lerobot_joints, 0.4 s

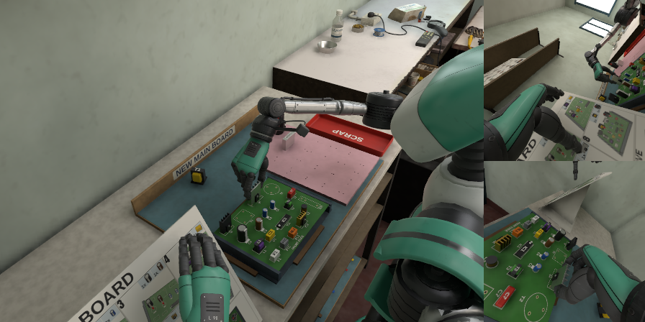R joints 87 29 -67 89 98 -72 -37, 525 21 81, -3 3 -100, -3 100 3, 25, tips 14 19 124, 15 73 125, 6 45 63, -10 43 56, -22 42 51. L joints 102 132 -90 129 0 45 65, 395 362 220, 74 -33 -59, -27 65 -71, 96, tips 15 12 123, 21 -106 124, 4 -106 125, -13 -107 122, -28 -104 102. Torso joints 150. Base. Camera 106 604 765, 48 -61 -63, -80 -60 -3
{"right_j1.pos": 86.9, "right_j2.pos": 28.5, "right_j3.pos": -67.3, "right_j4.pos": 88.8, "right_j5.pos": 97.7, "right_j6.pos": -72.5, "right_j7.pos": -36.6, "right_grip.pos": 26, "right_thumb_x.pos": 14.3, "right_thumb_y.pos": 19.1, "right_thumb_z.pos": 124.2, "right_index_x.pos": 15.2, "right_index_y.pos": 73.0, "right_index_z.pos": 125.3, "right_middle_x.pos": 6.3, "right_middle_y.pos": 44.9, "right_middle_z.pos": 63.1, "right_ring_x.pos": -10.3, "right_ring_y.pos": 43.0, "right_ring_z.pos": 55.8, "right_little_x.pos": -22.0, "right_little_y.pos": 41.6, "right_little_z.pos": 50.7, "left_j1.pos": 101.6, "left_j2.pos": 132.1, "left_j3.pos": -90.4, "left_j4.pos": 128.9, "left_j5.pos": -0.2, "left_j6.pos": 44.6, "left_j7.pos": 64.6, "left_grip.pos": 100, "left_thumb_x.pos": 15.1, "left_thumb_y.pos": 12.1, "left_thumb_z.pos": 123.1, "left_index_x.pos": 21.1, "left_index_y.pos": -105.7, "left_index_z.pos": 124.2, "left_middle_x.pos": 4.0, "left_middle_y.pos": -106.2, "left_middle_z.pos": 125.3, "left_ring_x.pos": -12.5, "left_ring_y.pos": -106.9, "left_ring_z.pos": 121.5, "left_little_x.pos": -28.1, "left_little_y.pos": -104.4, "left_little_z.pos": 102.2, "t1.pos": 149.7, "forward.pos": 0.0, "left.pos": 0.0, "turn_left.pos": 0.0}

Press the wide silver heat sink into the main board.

{"right_j1.pos": 85.7, "right_j2.pos": 28.4, "right_j3.pos": -67.8, "right_j4.pos": 88.4, "right_j5.pos": 97.0, "right_j6.pos": -71.7, "right_j7.pos": -37.5, "right_grip.pos": 11, "right_thumb_x.pos": 18.0, "right_thumb_y.pos": 61.3, "right_thumb_z.pos": 108.8, "right_index_x.pos": 21.4, "right_index_y.pos": 31.7, "right_index_z.pos": 107.6, "right_middle_x.pos": 6.3, "right_middle_y.pos": 45.0, "right_middle_z.pos": 63.0, "right_ring_x.pos": -10.5, "right_ring_y.pos": 43.2, "right_ring_z.pos": 55.5, "right_little_x.pos": -21.6, "right_little_y.pos": 41.5, "right_little_z.pos": 50.8, "left_j1.pos": 101.5, "left_j2.pos": 131.8, "left_j3.pos": -90.4, "left_j4.pos": 128.6, "left_j5.pos": -0.2, "left_j6.pos": 44.4, "left_j7.pos": 64.6, "left_grip.pos": 100, "left_thumb_x.pos": 15.1, "left_thumb_y.pos": 12.0, "left_thumb_z.pos": 123.1, "left_index_x.pos": 21.1, "left_index_y.pos": -105.7, "left_index_z.pos": 124.2, "left_middle_x.pos": 4.0, "left_middle_y.pos": -106.2, "left_middle_z.pos": 125.3, "left_ring_x.pos": -12.5, "left_ring_y.pos": -106.9, "left_ring_z.pos": 121.5, "left_little_x.pos": -28.1, "left_little_y.pos": -104.4, "left_little_z.pos": 102.2, "t1.pos": 149.3, "forward.pos": -0.1, "left.pos": 0.0, "turn_left.pos": 0.0}
